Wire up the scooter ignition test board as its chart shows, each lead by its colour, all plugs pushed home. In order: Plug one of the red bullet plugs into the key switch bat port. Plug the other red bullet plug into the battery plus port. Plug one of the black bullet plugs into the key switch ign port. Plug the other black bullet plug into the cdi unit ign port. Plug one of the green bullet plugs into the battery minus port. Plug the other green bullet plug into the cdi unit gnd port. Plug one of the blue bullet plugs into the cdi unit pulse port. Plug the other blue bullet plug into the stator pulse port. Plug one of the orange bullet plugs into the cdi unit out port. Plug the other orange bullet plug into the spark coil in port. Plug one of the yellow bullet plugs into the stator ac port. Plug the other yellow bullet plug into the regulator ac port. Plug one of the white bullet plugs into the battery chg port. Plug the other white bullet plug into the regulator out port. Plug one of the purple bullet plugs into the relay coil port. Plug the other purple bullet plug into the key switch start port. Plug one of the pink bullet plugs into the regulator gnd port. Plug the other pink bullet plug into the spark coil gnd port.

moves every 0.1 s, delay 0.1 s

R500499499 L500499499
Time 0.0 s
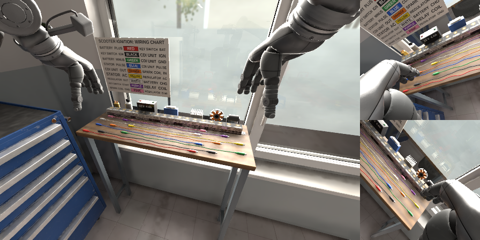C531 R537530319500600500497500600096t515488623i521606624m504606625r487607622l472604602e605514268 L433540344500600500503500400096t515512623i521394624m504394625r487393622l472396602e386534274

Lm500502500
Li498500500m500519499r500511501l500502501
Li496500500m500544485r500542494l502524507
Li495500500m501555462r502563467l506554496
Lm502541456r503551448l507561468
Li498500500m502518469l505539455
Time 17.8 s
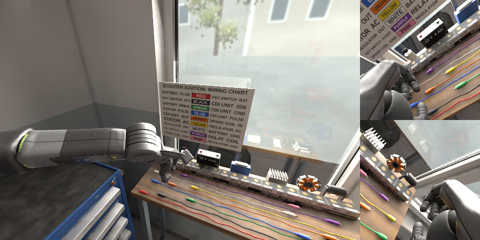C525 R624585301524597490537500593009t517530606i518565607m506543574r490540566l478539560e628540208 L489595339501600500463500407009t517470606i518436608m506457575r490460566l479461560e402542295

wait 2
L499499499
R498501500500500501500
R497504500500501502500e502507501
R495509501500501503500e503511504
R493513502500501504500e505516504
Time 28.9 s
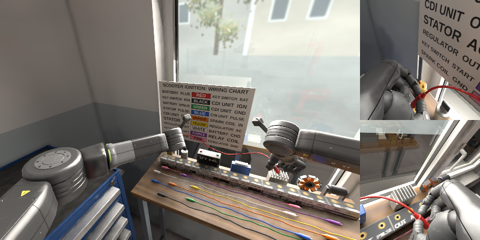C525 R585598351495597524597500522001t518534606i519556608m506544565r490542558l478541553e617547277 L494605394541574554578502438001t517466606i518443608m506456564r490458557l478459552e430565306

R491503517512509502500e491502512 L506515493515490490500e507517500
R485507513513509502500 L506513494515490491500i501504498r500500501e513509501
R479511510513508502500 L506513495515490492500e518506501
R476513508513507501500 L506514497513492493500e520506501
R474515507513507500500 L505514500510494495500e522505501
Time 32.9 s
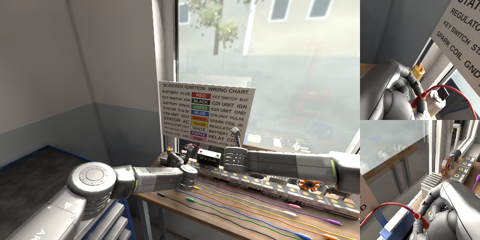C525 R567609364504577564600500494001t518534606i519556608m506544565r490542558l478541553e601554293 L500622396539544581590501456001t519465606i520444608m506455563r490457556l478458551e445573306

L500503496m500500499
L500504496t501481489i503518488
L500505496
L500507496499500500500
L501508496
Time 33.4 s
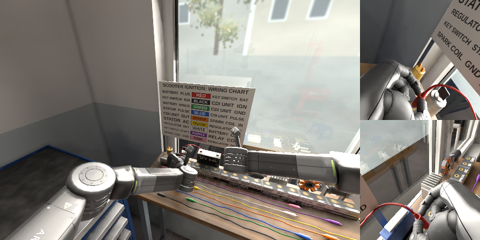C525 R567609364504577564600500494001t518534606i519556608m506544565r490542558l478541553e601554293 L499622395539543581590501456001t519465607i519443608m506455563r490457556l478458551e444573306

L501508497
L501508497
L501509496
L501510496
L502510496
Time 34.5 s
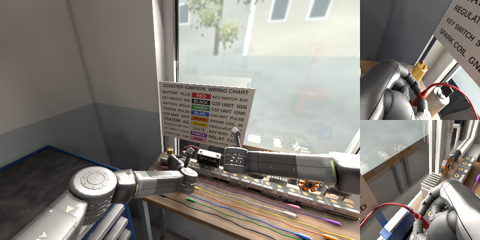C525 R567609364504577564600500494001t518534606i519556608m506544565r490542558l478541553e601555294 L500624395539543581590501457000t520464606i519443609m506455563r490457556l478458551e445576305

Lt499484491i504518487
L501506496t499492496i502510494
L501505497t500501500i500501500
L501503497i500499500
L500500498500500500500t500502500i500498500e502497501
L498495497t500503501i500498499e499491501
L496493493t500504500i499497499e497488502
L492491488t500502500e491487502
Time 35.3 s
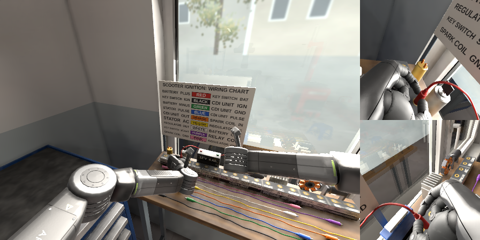C526 R567609364504577564600500494001t518534606i519556608m506544565r490542558l478541553e601554293 L499624394539544581590501456004t520467607i518440609m506455563r490457556l478458551e445574305

L489491483500501500500t499500500i499497500m500501503r500501502l501501502
L484489483497502502500t498499500i500499500m500502507r500502504l500501503
L481487486494504503500t498500500m500502507r500502507l501502505
L477484492490507505500m500501507l500501504
L474483496488510507500m500500505r500500503l500500503
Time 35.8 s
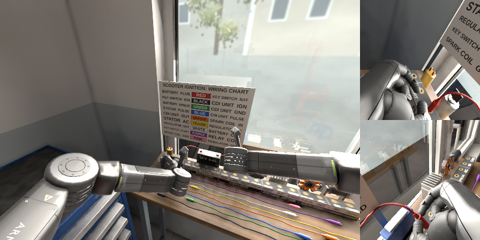C525 R567609364504577564600500494001t518534606i519556608m506544565r490542558l478541553e601554293 L493619387540549577588501453006t518468606i518437608m506457570r490459562l478460555e435566306

R495499500 L471482498486511508500r500500502l500500502
R488499502502501499500 L471482498486512509500r500500502
R474499505506503499500 L471481499486512509500l501500501
R460499508509506499500e459496524 L471481499487512510500l501500501e474476490
R449499511512507498500e443490529 L471481500487511511500r500501501e478480489
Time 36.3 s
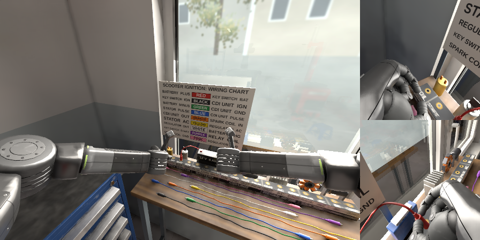C525 R561609366506574568600500491001t518534606i519556608m506544565r490542558l478541553e597555296 L479612386544571555577501437006t518468606i518437608m506457573r490459565l478460558e418552303

R444499513513508497500e432491528 L471482499488511511500e482480489
R443502514513508497500e428498523 L471482499488512512500l500501501
R444503517513507497500e425508518 L472482499489512512500
R448506521513507496500 L473481499489512513500
R453510524512507496500i501495497 L473482499489511513500
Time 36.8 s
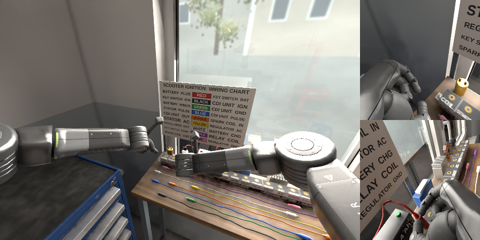C525 R532610376521554581597498476001t518534606i519556608m506544565r490542558l478541553e558555309 L464603385535589528561500421006t518468606i518437608m506457574r490460566l478461559e409540296

R462512523510506497500t501503498i501494497m500500499r500500499l500501499e443537498 L472481499490511514500
R474513520507503498500t501504498m500501498r500501499e457539496 L473482499491512515500
R489514514504502499500t500505497i501493496r500501498l500501499e474533495 L474482499492512515500
R499514511t500506497i501492496l500500499e487525495 L476483499492511514500
R504512507i501492495e496519497 L481485499494509512500
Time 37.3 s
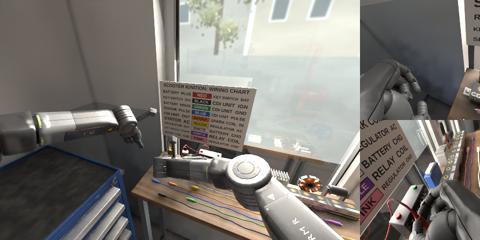C525 R520617385529545585595498469002t519534606i519555608m506545563r490543556l478542552e539572308 L449595384516598508545500411006t518468606i518437608m506457574r490460566l478461559e407534294

R505508505t500504498i501494497m500500499e499514498 L487489499496506509500
R503505502t500502499i501496498 L492494499498504505500
Rm500499501r500500501l501500501
R501500499
hold
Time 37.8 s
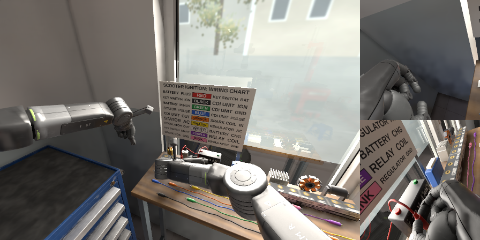C525 R521620387528545585595498470001t519534607i519555608m506544564r490543557l478541552e538575307 L445593384508600503539500408006t518468606i518437608m506457574r490460566l478461559e407533293

hold
hold
L501498499
R502499499 L502498499
hold
hold
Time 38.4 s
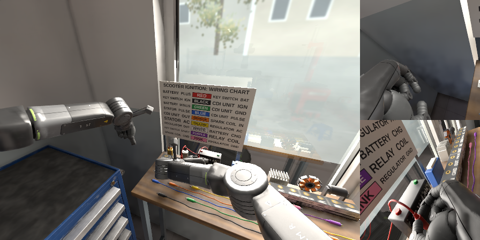C525 R521620387528545585595498470001t519534607i519555608m506544564r490543557l478541552e538575307 L445593384508600503539500408006t518468606i518437608m506457574r490460566l478461559e407533293

R502498499 L502499498
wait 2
R501499498
R501500498
R501501499501500500500
R501502499e499508498
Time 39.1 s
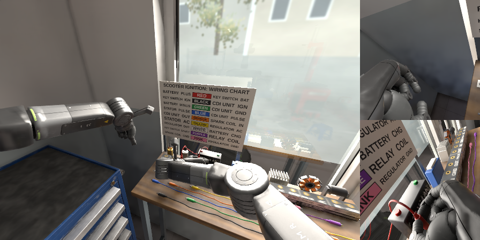C525 R522620387528545585595498470001t519534607i519555608m506544564r490543557l478541552e539575307 L445593384508600503539500408006t518468606i518437608m506457574r490460566l478461559e407533293

R501503499e499510498
R502503499501500499500e499509498
R502503499
R501503499 L501498499
R500503499
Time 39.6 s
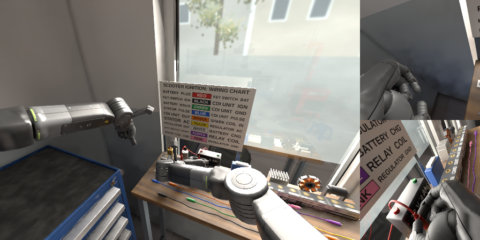C525 R522621387528543586595497470001t519534607i519555608m506544564r490543557l478541552e539578307 L445593384508600503539500408006t518468606i518437608m506457574r490460566l478461559e407533293

R500504499t499503498i501495497m500500501r500499501
Rt499504498i501494497m500501500r500499500
Ri501493496r500500499l500500499
Rt499505497m500501499
Rt499506497i501492495m500500499r500501499
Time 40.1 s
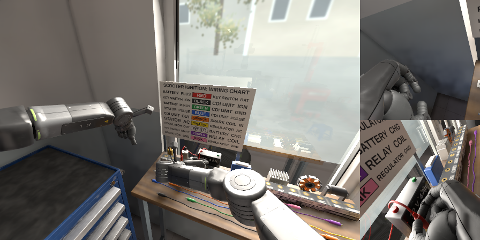C525 R522622388529543586595497470002t519534606i519555608m506545564r490542557l478541552e538579307 L445593384508600503539500408006t518468606i518437608m506457574r490460566l478461559e407533293

Rt499507496i502491494
R500501497t500513493i503486491
R499502496t500517490i504483488
R499502496
R498502495t500518490i504481488
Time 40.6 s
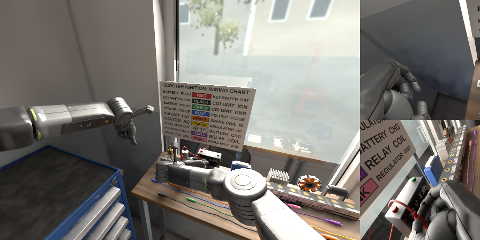C525 R522622387529543586595497470001t520534606i519555608m506545563r490543556l478541551e538579307 L445593384508600503539500408006t518468606i518437608m506457574r490460566l478461559e407533293

R498504495
R498505496i504481487
R498506497
R497506498
R497507498
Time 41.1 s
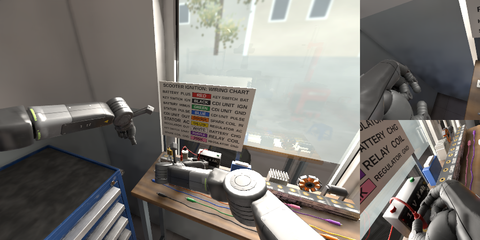C525 R521622387529542586595497469001t520534607i519555609m506545563r490543556l478541551e538579307 L445593384508600503539500408006t518468606i518437608m506457574r490460566l478461559e407533293

R498508498
R498509498
R498510498
R497510498
R497508498499499501500
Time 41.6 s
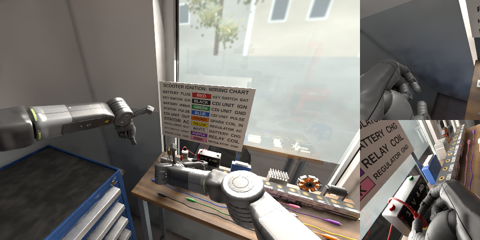C525 R521624387529542586595497469001t520534606i519555609m506545563r490543556l478541551e536581306 L445593384508600503539500408006t518468606i518437608m506457574r490460566l478461559e407534294

R497507498
hold
hold
hold
R498506498t499514493i503484489 L500499498
R498505498t499506497i501493496 L500499496500499501500
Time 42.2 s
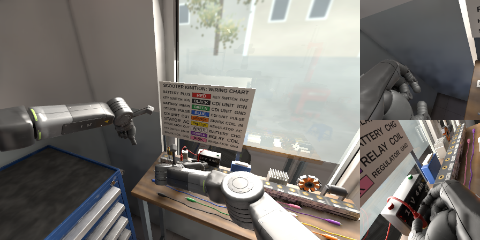C525 R521624387529542586595497469001t520534606i519555609m506545563r490543556l478541551e537581307 L445593384508600503539500408006t518468606i518437608m506457574r490460566l478461559e407534294

R499503498500500500500t500499500i500500501 L500499493
R500501497i500501500 L501499490499498501500
R500498494t500497501i500502500 L501499488499498501500
R499493491501500500500t500497501i500502499 L501498486499498502500
R498491484t500496500i500503499 L502497486499498502500
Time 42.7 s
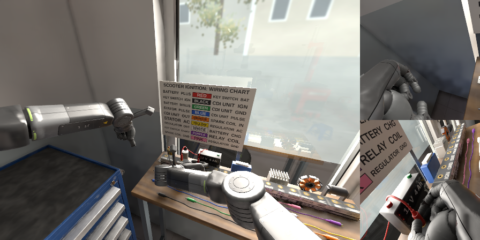C525 R521624385528543586595497470004t521532607i519558609m506545563r490543556l478541551e539580306 L445593380507600503542500409006t518468606i518437608m506457574r490460566l478461559e406531291

R498491480500499500500t499499499i499505499m500499504r500498502l500499502 L501498486499498502500
R503492478497496501500t498501499m500500506r500499504l500499503 L501499487499498502500
R509492479494493502500t498502500i499502499m500500506l501497504 L501499487500498502500
R517493480490490503500m500500506r500499507l501499505 L502499487500498501500
R523494482488488503500m500499505r500499505 L502499486499498501500
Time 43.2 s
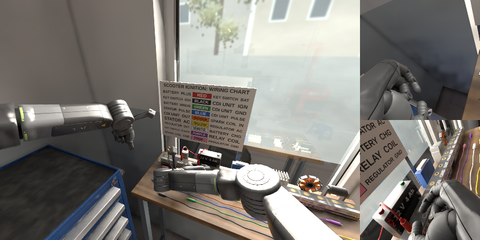C525 R521621376524546586597497475008t519531606i518563608m506545569r490542560l478540554e548576308 L445593374504600502544500410006t518468606i518437608m506457574r490460566l478461559e405529290

R526494482487487502500t499500500r500499504l500501503e551479499 L501499486499498501500
R527494482486486501500r500500502l500500502 L501498487499498502500
R526494482486486501500m500500501 L501499487499498502500
R526494483486486500500r500500501 L501499487499498502500
R526494483486486500500 L501499487499498501500
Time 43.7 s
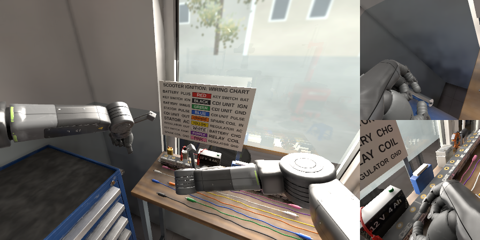C525 R532619367503564576600498498007t518532606i518563608m506543573r490541566l478539559e573566307 L445592368501600501548500412006t518468606i518437608m506457574r490460566l478461559e403527288

R527494482486486499500 L500498487499498501500
R526494482487486498500 L500499487499498501500
R525494482487486497500 L500499487499498501500
R525494482486486497500 L500499487499498502500
R525494483486486497500 L500499487499498502500
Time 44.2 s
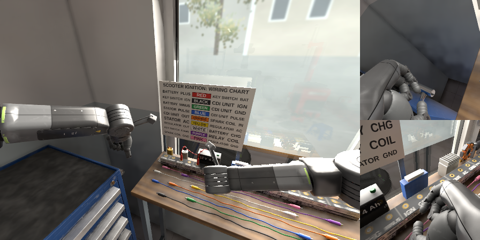C525 R544617358488581558597498523007t518532606i518563608m506543574r490540566l478539559e594558299 L445592362499600500551500414006t518468606i518437608m506457574r490460566l478461559e401526287

R526494483487486496500 L500499487499498501500e502494498
R525494482488486495500 L501499487499497501500
R524494482488486494500 L501499487
R525494483488486493500 L500500487499498501500
R525494483488486493500 L499499487499498501500
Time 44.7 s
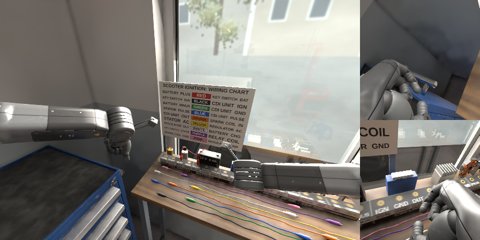C525 R557615348483593532587499549007t518532606i518563608m506543574r490540566l478539559e612552284 L445593355497600498554500416006t518468606i518437608m506457574r490460566l478461559e401523285

R524494483488485492500 L500499487499498502500
R525494482489485492500 L500499487499498502500
R524494483489485491500 L500499487499498501500
R524494483490486491500 L499499487499498501500
R524494483490486490500 L499499487499498501500
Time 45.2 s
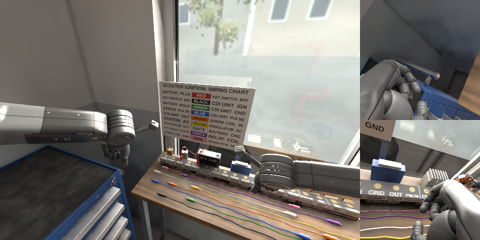C525 R570613339491599510572499570007t518532606i518563608m506543574r490540566l478539559e621550271 L445593349495600496557500418006t518468606i518437608m506457574r490460566l478461559e401522284

R523494483491486490500 L499499487499498501500
R521494484492487490500 L500499488499498501500
R516495488494490492500 L499499491
R511497491496493494500 L499499494499499501500
R505498495 L499499496
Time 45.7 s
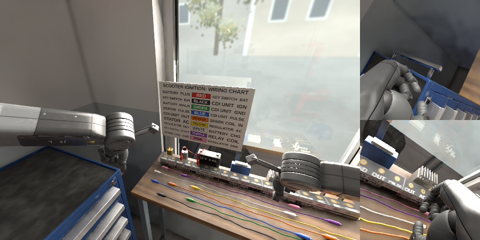C525 R580611332505600497557500582007t518532606i518563608m506543574r490540566l478539559e626551264 L445593344493600495559500420006t518468606i518437608m506457574r490460566l478461559e400521283

hold
hold
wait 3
R498499499 L498500499
L497500499
R498498499
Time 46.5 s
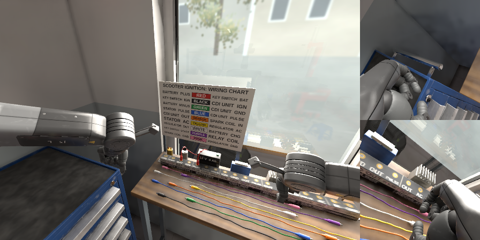C525 R582611331507600496554500584007t518532606i518563608m506543574r490540566l478539559e626551263 L445593344493600494560500420006t518468606i518437608m506457574r490460566l478461559e401520283

hold
hold
hold
B499498495
B497494481
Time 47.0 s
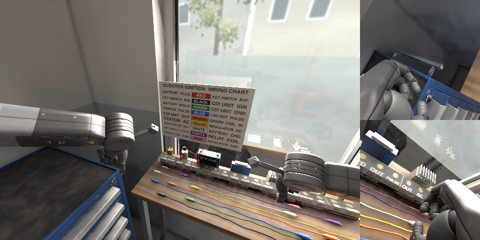C525 R582611331508600496554500584007t518532606i518563608m506543574r490540566l478539559e626551263 L444593344493600494560500420006t518468606i518437608m506457574r490460566l478461559e401521283

R500499499 B494488463
B491483449
B490481445
B491482449
B493486461
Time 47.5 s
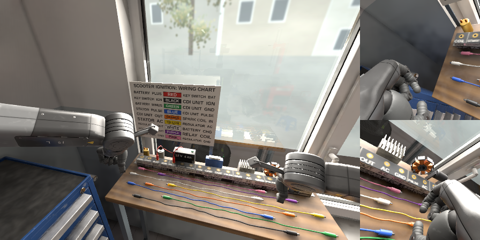C525 R581611331507600496554500584007t518532606i518563608m506543574r490540566l478539559e624551266 L444593343492600494560500420006t518468606i518437608m506457574r490460566l478461559e397520281

B497493480
hold
hold
hold
hold
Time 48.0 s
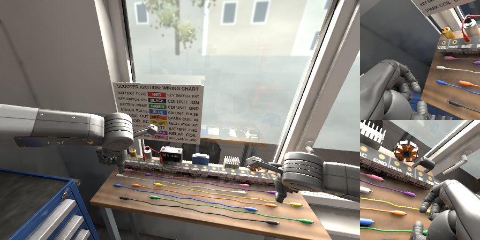C525 R581610331508600496554500584007t518532606i518563608m506543574r490540566l478539559e627551263 L444593343493600494560500420006t518468606i518437608m506457574r490460566l478461559e401521283

hold
hold
hold
hold
R498500498500499499500t500498500i500502500 L498503500500502501500t500502500i500499499
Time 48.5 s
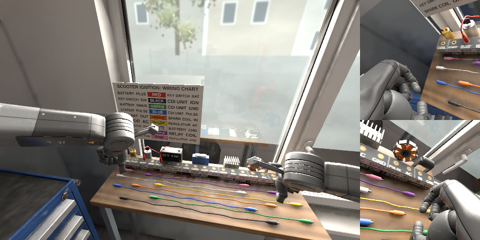C525 R582611331507600496554500584007t518532606i518563608m506543574r490540566l478539559e626551263 L444593344492600494560500420006t518468606i518437608m506457574r490460566l478461559e400521283

R498503497499497498500 L498508500499506502500i500498499
R497507495498495496500 L497516500498510504500
R496509494497493494500 L496522500497514505500
R496510493497492493500 L496526501497516506500m500500501
R495511492497491492500 L496528501498518507500e495518507
